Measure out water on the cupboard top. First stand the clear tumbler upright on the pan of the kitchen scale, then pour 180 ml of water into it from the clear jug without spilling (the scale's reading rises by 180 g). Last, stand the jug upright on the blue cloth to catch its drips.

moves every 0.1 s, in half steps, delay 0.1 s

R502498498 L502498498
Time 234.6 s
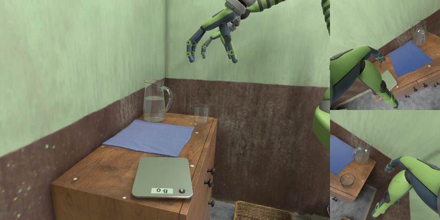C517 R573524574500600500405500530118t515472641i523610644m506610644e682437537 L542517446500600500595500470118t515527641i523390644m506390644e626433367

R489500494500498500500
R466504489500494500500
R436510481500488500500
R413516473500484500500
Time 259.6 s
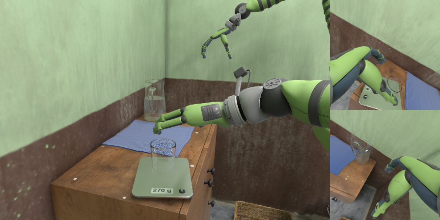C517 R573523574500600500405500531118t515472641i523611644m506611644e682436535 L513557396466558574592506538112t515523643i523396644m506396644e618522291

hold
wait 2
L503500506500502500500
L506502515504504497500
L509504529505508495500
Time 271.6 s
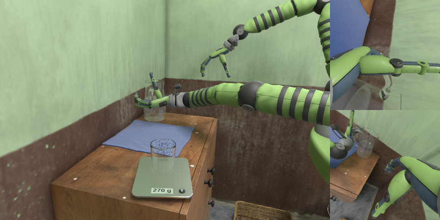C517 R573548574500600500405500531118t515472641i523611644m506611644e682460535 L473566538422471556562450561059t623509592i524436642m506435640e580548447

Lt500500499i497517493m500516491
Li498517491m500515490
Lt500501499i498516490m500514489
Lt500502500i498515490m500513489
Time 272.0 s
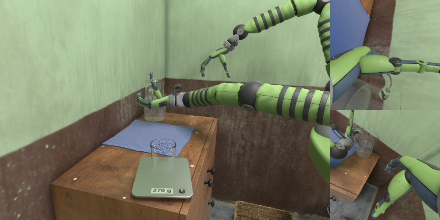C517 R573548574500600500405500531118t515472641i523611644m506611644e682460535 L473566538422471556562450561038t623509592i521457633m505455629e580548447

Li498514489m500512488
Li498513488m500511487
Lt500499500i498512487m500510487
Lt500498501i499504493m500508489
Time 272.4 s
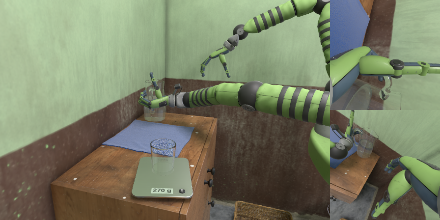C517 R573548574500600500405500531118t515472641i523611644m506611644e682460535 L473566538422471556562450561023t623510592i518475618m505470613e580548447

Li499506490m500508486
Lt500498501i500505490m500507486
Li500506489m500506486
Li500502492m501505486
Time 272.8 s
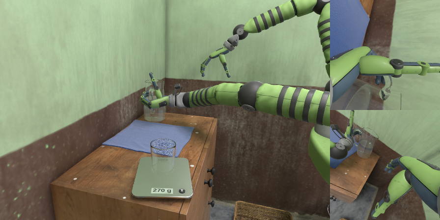C517 R573548574500600500405500531118t515472641i523611644m506611644e682460535 L473566538422471556562450561011t623508593i517483605m505480596e580548447

Li500500493m501502488
Li500499494m500500491
Li500499494m500498494
Li500499494m500497495
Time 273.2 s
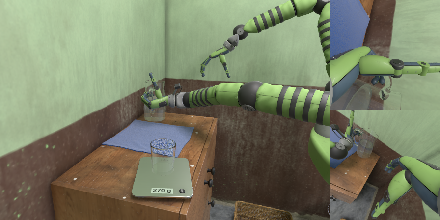C517 R573548574500600500405500531118t515472641i523611644m506611644e682460535 L473566538422471556562450561009t623507593i517484596m506483582e580548447

Li500499494m500497495
Li500499494m500496495
Li500498495m500496496
Li500498495m500496496
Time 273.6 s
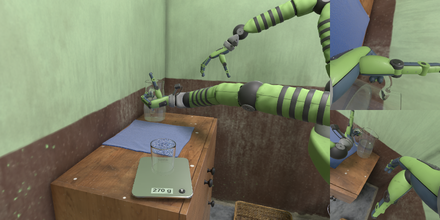C517 R573548574500600500405500531118t515472641i523611644m506611644e682460535 L473566538422471556562450561012t623507593i517482588m506478575e580548447

Li500498495m500496496
L502496498i500498495m500496496
L504488497i501497495m500496496
L507478495i501497495m500497497
L509466495i501497496
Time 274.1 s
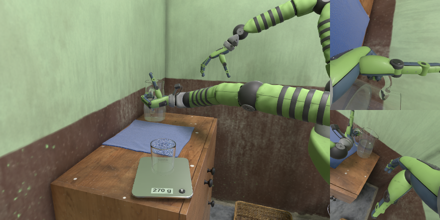C517 R573548574500600500405500531118t515472641i523611644m506611644e682460535 L473566539422471556562450561017t623507593i517479581m506472569e580548447

L511458492i500497495m500499499
L513450494i500497495m500499500
L513440490i501497495m500499500
L511440490i503497496
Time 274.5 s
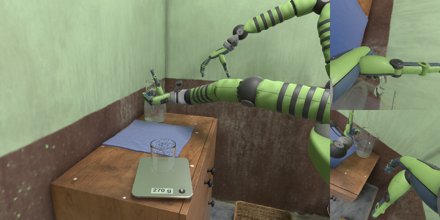C517 R573549574500600500405500531118t515472641i523611644m506611644e682460535 L474562539422471556562450561020t623507593i517475575m505470567e578543445

L509444491i505497496
L507456495i505496497m501501501
L504466497m501502501
Li504495498m501503500
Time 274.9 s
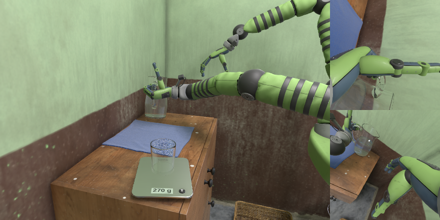C517 R573548574500600500405500531118t515472641i523611644m506611644e682460535 L476554537423470556563454562021t623507593i518474573m505469568e577537442

hold
L499488496507500491500
L499490496508500489500
Li500497496m499498498
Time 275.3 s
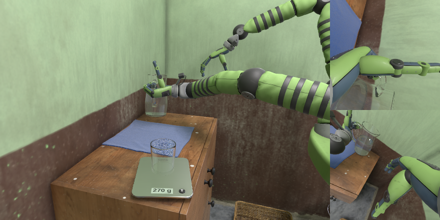C517 R573548574500600500405500531118t515472641i523611644m506611644e682460535 L476553537423470557564454562020t623507593i519473573m506471569e577536442

L502490498508500489500i500497495m499497497
Lm498496496
Li503497496
Lt494503506i505496497m500501498
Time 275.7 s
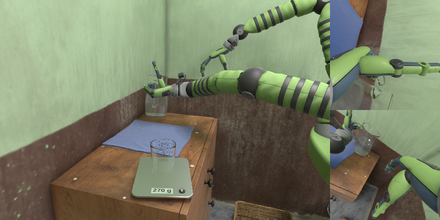C517 R573548574500600500405500531118t515472641i523611644m506611644e682460535 L476553538423471556563451561022t623507593i516474572m505468567e577536442

Lt489505512i505496498m502504500
L501490496507500491500t489505512i505495499m503506501
Lt489505511m504505501
Lt488505511i504495500m503505502
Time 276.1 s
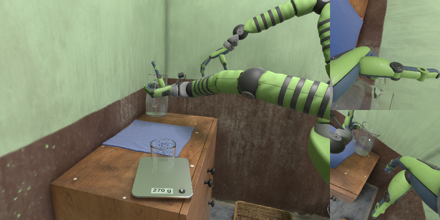C517 R573548574500600500405500531118t515472641i523611644m506611644e682460535 L476553538423471556563451561025t614512604i518473572m506470567e577536442

Lt487504510i504495499m502502501
L502490498t487504510i504496498m499500500
Lt486503510i504497496m497496497
Lt486503509i503498494m496496496
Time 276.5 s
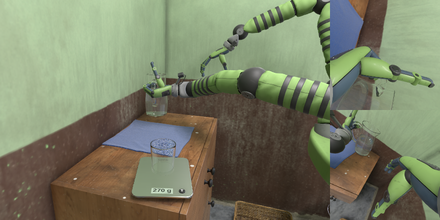C517 R573548574500600500405500531118t515472641i523611644m506611644e682460535 L476553537423471556562451561031t599518616i519472574m508473570e577536442

Lt486503508i502498493m496496496
Lt485503507i501498493m497497496
Lt485502507i501497494m499499497
hold
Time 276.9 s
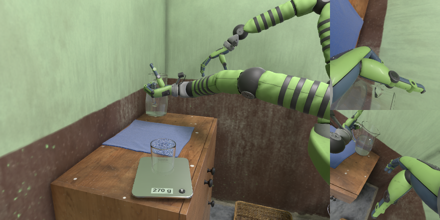C517 R573548574500600500405500531118t515472641i523611644m506611644e682460535 L476553537422471556562451561035t583521626i519473571m503468567e577536442

hold
hold
hold
L501488496
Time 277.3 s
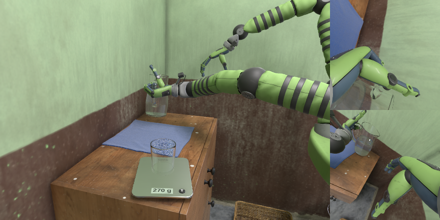C517 R573549574500600500405500531118t515472641i523611644m506611644e682460535 L476553537423471556562451560037t570522632i517474569m503467565e577536442

hold
hold
hold
hold
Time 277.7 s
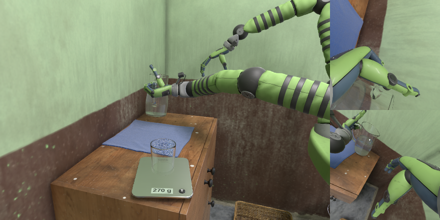C517 R573548574500600500405500531118t515472641i523611644m506611644e682460535 L476552537423471556562451560037t570522632i517474569m503467565e577535442

Lt484501505i503493501m504504504
Li504493503
Lt484501505i505493503m504504505
Lt484501504i504493501m504504503
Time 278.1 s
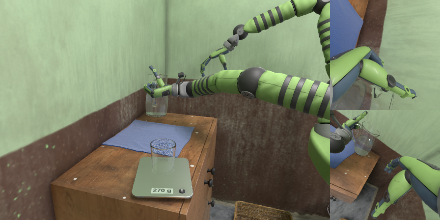C517 R573549574500600500405500531118t515472641i523611644m506611644e682460535 L476552537423471556562451560037t558523636i517472573m506470569e577535442

Lt484500504i504495499m503503500
Lt484499503i503497495m501502495
Lt483499502i503498493m497499490
Lt484497503m496499489
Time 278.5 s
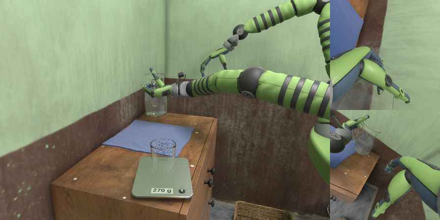C517 R573549574500600500405500531118t515472641i523611644m506611644e682460535 L476552537422471556562450561040t545526639i519469576m509472573e577535442

hold
hold
L504482483505500493500
L506476471503500495500
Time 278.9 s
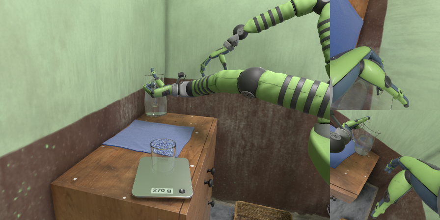C517 R573549574500600500405500531118t515472641i523611644m506611644e682460535 L476552537422471556562450561046t540531637i518471575m504469565e577535442

L507466454502502498500
L508464446500504498500
L510458434498504498500
L511452424496504499500
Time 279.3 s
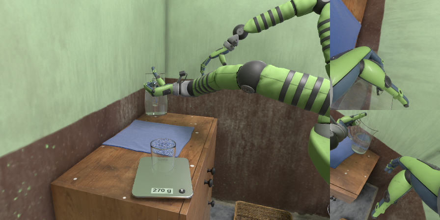C517 R573549574500600500405500531118t515472641i523611644m506611644e682460535 L477549531424470557564453561046t540531637i518471575m504469565e574528434

L511444411496504499500
L507440402494506499500
L506436394493506497500
L503436388491508497500
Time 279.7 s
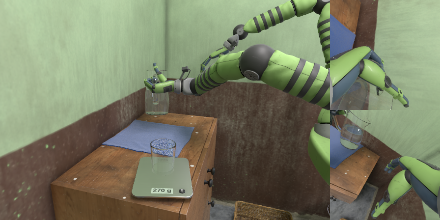C517 R573549574500600500405500531118t515472641i523611644m506611644e682460535 L479542517426471561567459561046t540531637i518471575m504470565e570515419

L503436388491508495500
L501436389491508495500
L501436389491506495500
L501436389491506495500
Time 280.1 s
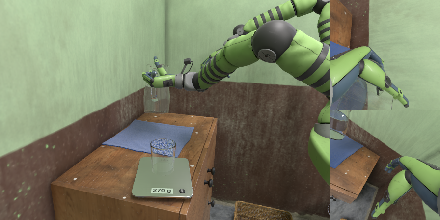C517 R573548574500600500405500531118t515472641i523611644m506611644e682460535 L480533498430475567571465561046t540531637i518471575m504470565e572501399

L501438387491506495500
L501438387489506496500
L501444387489506496500
L500448385489506496500
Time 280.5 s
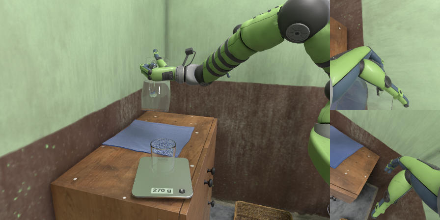C517 R573548574500600500405500531118t515472641i523611644m506611644e682460535 L480523478433479571573470561046t540531637i518471575m504470565e579489382

L500462383489508496500
L500472379487508496500
L499484377487508496500
L497488377489506496500
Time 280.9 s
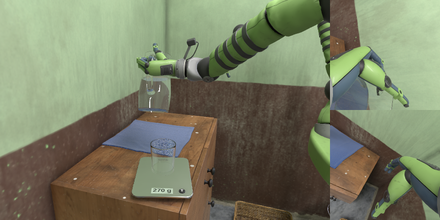C517 R573548574500600500405500531118t515472641i523611644m506611644e682460535 L480518458436483575577475559046t540531637i518471575m504470565e588480367

L495492377491506495500
L496492379493506495500
L494492380495506495500
L494492380497506494500
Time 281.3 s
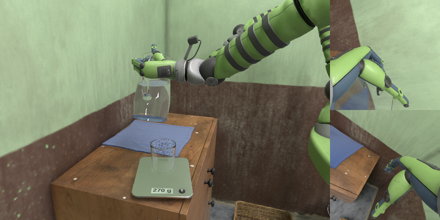C517 R573548574500600500405500531118t515472641i523611644m506611644e682460535 L479517436439487578579480558046t540531637i518471575m504470565e597476354

L494492380499506494500
L491492378499506494500
L492492380499506494500
L492494380497506494500
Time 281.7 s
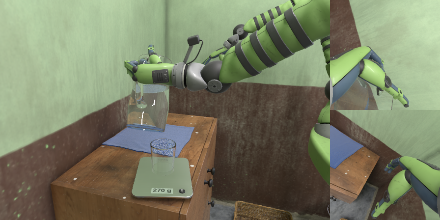C517 R573548574500600500405500531118t515472641i523611644m506611644e682460535 L478517414443487581581480555046t540531637i518471575m504470565e603476344

L492496382497506494500e522512456
L493504388493506495500e516516459
L498524421486506498500e501520469
L504546459478504501500e487520482
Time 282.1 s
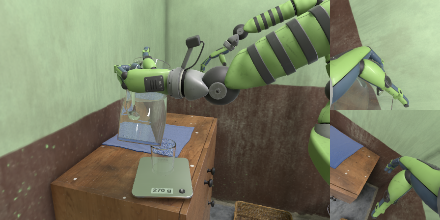C517 R573548574500600500405500531118t515472641i523611644m506611644e682460535 L476518393446488583583481552046t540531637i518471575m504470565e608478335

L507556493476502502500e477518495
L507554509476500502500e476516504
L506544515478500501500e479512507
L508536515478500499500e481510507
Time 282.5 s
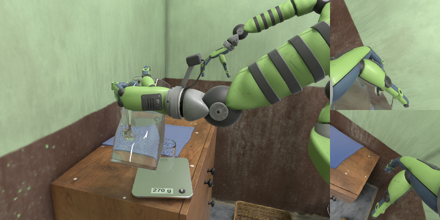C517 R573548574500600501405500531118t515472641i523611644m506611644e682460535 L476529388447496585585491552046t541531637i518471575m504470565e605482332

L508526511480500499500e487506506
L507514507482500499500e489504508
L505504505486500498500e493500509
L505496503489500496500
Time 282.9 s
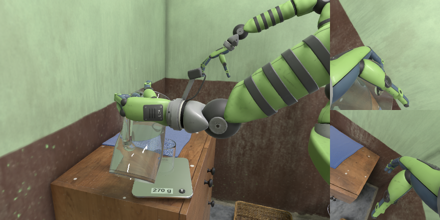C517 R573548574500600501405500531118t515472641i523611644m506611644e682460535 L477536390447502585585498553046t541531637i518471575m504470564e602484332

L505492503491500495500
L504490501
hold
L502490500493500495500
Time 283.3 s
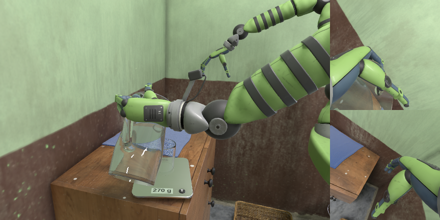C517 R573548574500600501405500531118t515472641i523611644m506611644e682460535 L477537390447505585585501553045t541531637i518471575m504470564e602484333

hold
L507500503490500498500
L511518508482500499500
L516534512476500502500
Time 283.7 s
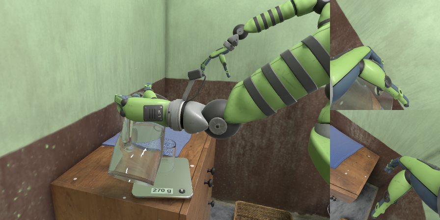C517 R573548574500600501405500531118t515472641i523611644m506611644e682460535 L477537390447505585585502553045t541531637i518471575m504470564e602484333

L516540512474500502500
L516534514474502502500
L516520512476502502500
L514508512476500502500
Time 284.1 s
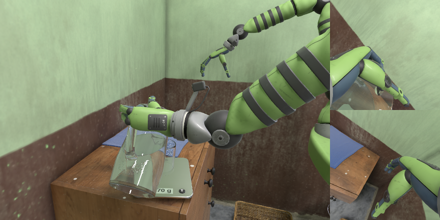C517 R573548574500600501405500531118t515472641i523611644m506611644e682460535 L479546392447513584585511552045t541531637i518471575m504470564e600485333

L512504510478500501500
L508500511478500501500
L507498509482500499500
L507496507484500498500
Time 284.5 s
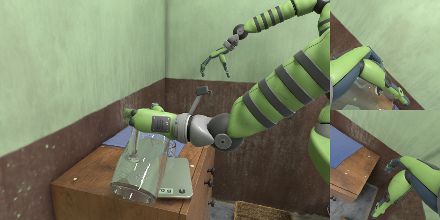C517 R573548574500600501405500531118t515472641i523611644m506611644e682460535 L480549394446519582584519551045t542531637i519471575m504470564e599485334

L507494505486500498500
L505494503
Lt487495504m502500505
Lm503500509
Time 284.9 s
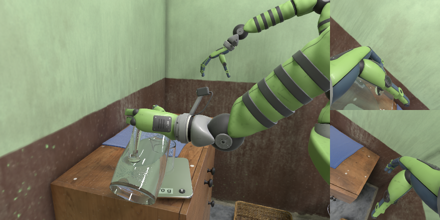C517 R573548574500600501405500531118t515472641i523611644m506611644e682460535 L481550395446521581584522550045t542530637i519471575m504470564e599485335

Lm503500510
Lt487495504m502499508
L504490499490500498500t487495504m500500502
Lt487494504m498500495
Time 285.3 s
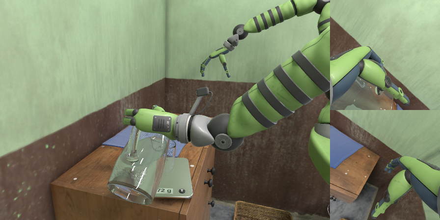C517 R573548574500600501405500531118t515472641i523611644m506611644e682460535 L481550395446521581584522550044t542529638i519470575m507470573e599485335

hold
hold
Lm500501495
Lm500501494
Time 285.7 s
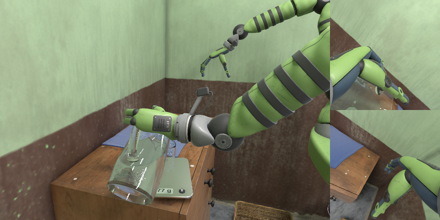C517 R573548574500600501405500531118t515472641i523611644m506611644e682460535 L481550395446522581584522550043t542528639i519470575m506470570e599485335

L505490503m500501492
L505490505
Lm500502496
Lm500502500
